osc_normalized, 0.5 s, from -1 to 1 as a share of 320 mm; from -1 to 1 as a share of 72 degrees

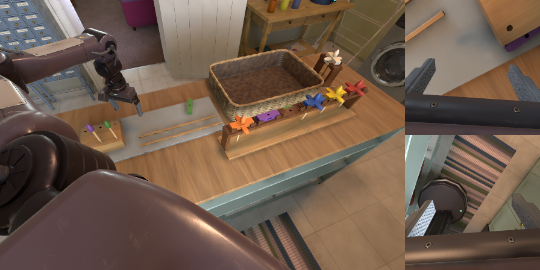R 495 -363 1176, 0 0 -100, 0 -100 0, 110. L 352 618 982, -3 -1 -100, -35 94 0, 104. Base. Head 36 54. Camera 116 48 1542, 47 34 -81, 59 -80 0

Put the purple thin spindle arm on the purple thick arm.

[-0.001, 0.001, 0.000, 0.000, 0.000, 0.000, -1.00, -0.191, 0.218, -0.136, 0.015, -0.011, 0.517, -0.89, 0.000, 0.000, 0.000, 0.000, 0.000]
